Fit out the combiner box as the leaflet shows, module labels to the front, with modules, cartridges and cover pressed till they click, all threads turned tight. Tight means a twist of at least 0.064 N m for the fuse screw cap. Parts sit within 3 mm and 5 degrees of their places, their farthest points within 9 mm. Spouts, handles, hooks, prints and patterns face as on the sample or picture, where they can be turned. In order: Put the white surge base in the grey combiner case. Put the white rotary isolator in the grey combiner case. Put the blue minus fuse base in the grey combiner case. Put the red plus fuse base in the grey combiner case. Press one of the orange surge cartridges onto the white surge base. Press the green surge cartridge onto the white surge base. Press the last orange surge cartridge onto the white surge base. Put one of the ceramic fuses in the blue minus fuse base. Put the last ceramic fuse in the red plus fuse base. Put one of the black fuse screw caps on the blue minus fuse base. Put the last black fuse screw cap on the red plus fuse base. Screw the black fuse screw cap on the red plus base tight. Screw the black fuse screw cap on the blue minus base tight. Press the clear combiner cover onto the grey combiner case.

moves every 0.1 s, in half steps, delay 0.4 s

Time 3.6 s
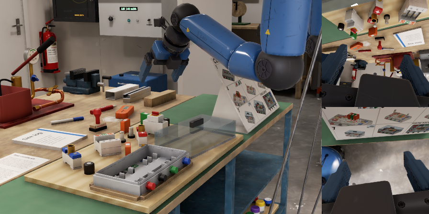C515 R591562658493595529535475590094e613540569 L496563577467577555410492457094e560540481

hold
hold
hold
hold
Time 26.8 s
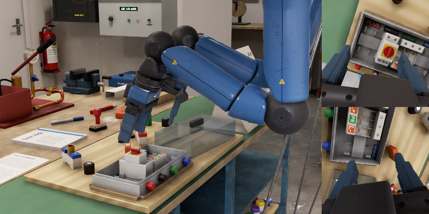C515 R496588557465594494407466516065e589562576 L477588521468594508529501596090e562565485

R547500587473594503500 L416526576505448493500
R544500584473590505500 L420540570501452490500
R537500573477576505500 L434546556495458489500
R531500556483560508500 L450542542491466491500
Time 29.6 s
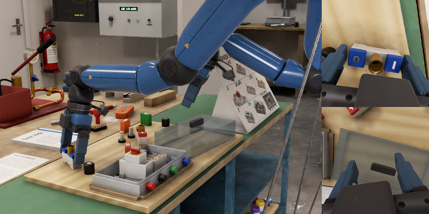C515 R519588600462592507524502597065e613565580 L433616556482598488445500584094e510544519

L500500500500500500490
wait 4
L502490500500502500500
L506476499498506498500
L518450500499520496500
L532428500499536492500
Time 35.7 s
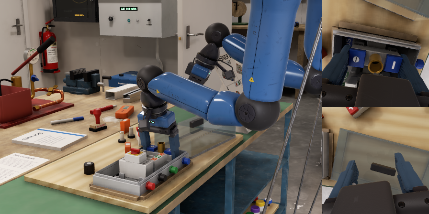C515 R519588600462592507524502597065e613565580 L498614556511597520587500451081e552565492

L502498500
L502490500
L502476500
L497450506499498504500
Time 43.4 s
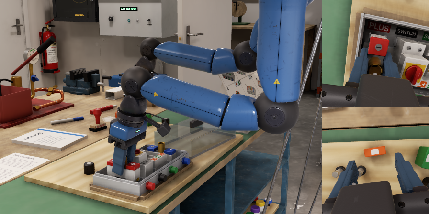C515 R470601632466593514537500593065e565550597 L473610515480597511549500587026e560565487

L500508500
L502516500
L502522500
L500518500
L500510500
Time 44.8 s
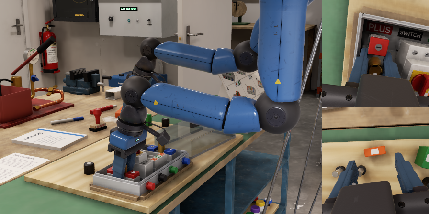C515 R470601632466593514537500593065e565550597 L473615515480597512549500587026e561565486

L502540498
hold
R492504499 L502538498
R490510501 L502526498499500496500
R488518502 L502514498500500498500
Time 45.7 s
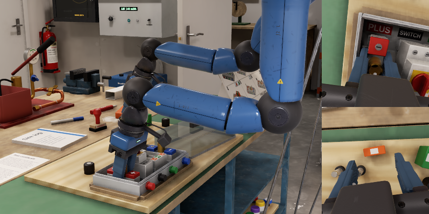C515 R470603632466593514537500593065e565550597 L473615515479597512549500587026e561565486

R494524503
R498512504
R498504502
hold
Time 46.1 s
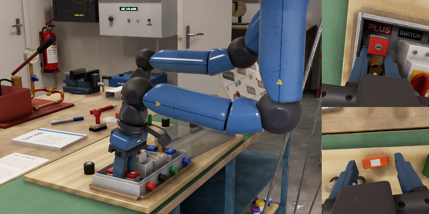C515 R466611633466593514538500592065e561548598 L473615515479597512549500587026e562565486

hold
R500498498500500500460 L502500500500500500510
R500500500500500500460 L502500500500500500505
R500500500500500500460
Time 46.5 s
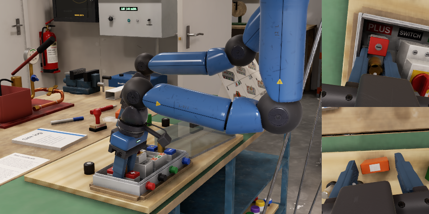C515 R465614634466593514538500592065e559546599 L473615515479597512549500587026e562565486

R502500500500500500460
R502500500500500500460 L500500500
R500500500500500500490
R500500500500500500490
R500500500500500500490
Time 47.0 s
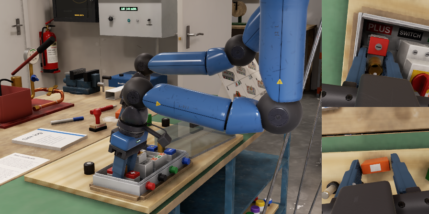C515 R465614634466593514538500592045e559546599 L473615515479597512549500587031e562565486

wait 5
R500488498 L500492498
R503474490500496500500 L500480498
R506446469500486498500 L500454498502496500500
R511420443501476494500 L499430494504488502500
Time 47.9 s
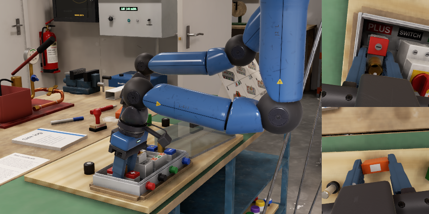C515 R465614634466593514538500592044e559546599 L473616515479597512549500587031e562565486

R520416410501464492500 L498414484506468503500
R525426382499454490500 L499408474510448501534
R527454370499446490500 L497408463514430502500
R527482366499442492500 L495414457518416502500
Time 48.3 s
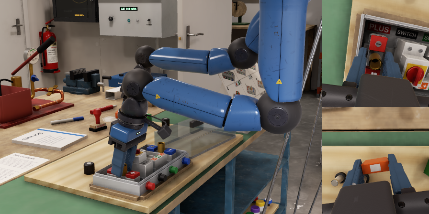C515 R466606629466593512531499595044e562548598 L473608515478597513547499588031e562565486

R528496364497442494500 L496436455522412503500
R528500364497442496500 L496460455524414503500
R528502364496442499500 L497482461522428503500
R528500364496442501500 L498494471516444502500
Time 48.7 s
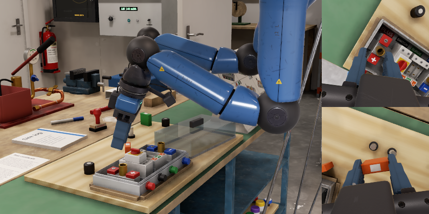C515 R470593607469595503501498600044e566552590 L472590509472595510513493599031e561565487

R529500367494444501500 L500500484510466501500
R529502367494444503500 L499500492506484501500
R527508372493446505500 L499500496502494500500
R523514384493452507500 L500500500
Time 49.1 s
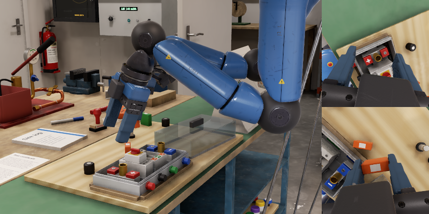C515 R476592578474596488458499591044e570555582 L472580500465593507454476585065e561565487

R517526413493464507500
R513534445495476505500
R508528473498488502500
R501516492
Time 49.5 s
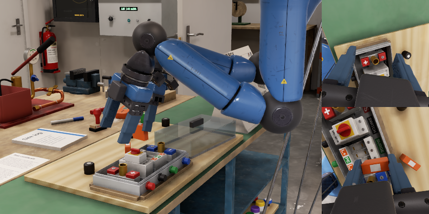C515 R483594545480594473422501562044e572556575 L471580497463593505440472575065e562565487

hold
R500500500
hold
hold
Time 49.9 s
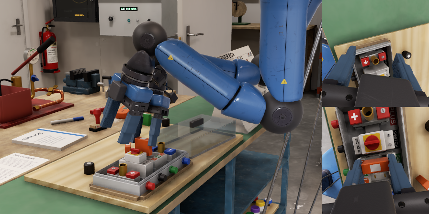C515 R486600535482593468413500549044e574556572 L471580497463593505440472575065e562565487

hold
R502502502
R502506502500498500500
R502512500
R500518500
R500522500
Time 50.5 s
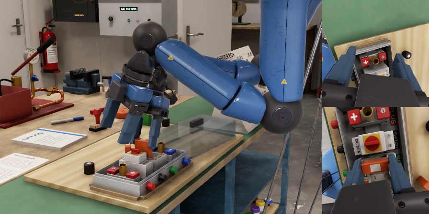C515 R486600534481593468413500549044e574556572 L471580498463593505440472575065e562565487

R500522500
R500526500
R502530502
R502532502
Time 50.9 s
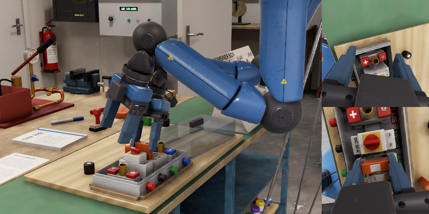C515 R486603535482593468413500549044e574556572 L471580498463593505440472575065e562565487

R502538502
R502536502
R502538502
R502540502
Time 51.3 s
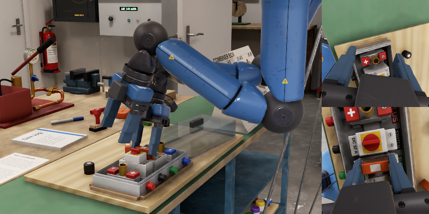C515 R486606535481593467413499549044e574556572 L472580498463593505440472575065e563565487

hold
hold
R502526502
R502514502500500500500
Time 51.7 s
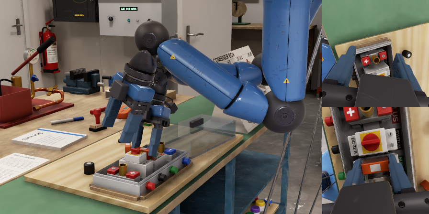C515 R486606535481592467413500549044e574556572 L472580497463593505440472575065e563565487

R500506500
R500502500500500500511
hold
R500500500
hold
R500498500
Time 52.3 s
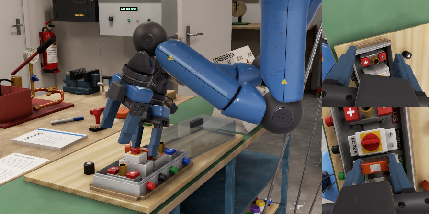C515 R486606535481592467413500548044e575557572 L471581497463593505440472575065e562565487

R500488500
R500474502
R499446508502506502500
R500424518504514502500
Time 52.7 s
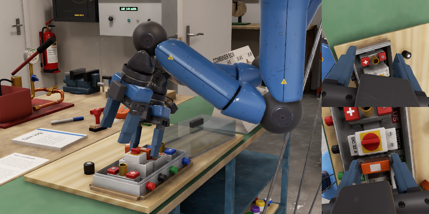C515 R486606535481592467413500548055e575557572 L471580498463593505440472575065e562565487

R498430544502534500500
R498450578501558496510
R500474609495580493500
R500492627491594495500
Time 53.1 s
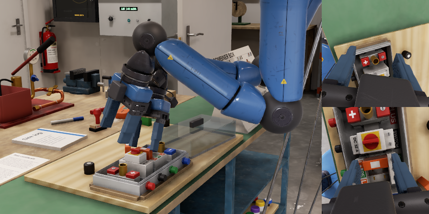C515 R486600536480592467413499550055e575557572 L471580498463593505440472575065e562565487

R498500637488600496500
R500500639486602498500
R500502637484602498500
R500502637480602499500
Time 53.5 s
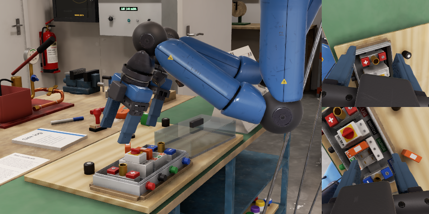C515 R485588551470593477441501581063e578558576 L471580497463593505440472575065e562565487

R502502637476600501500
R505500636472600500500
R503500633468598500500
R503500633462598499500
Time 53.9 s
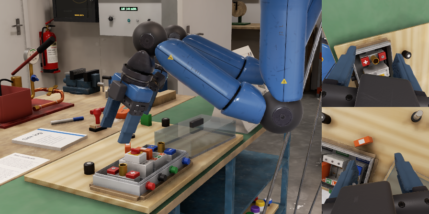C515 R485588582461592494515512598065e583560582 L471580498463593505440472575065e562565487

R505500632456596496500
R505500630453596492500
R506502626449596489500
R504504622447592487500
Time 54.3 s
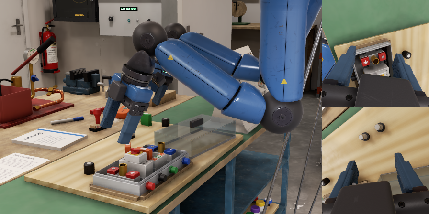C515 R486588612461592504577530556065e582559589 L471580498463593505440472575065e562565487

R505514605449580485500
R505522583454564484500
R504522549465540487500
R503514521477518493500
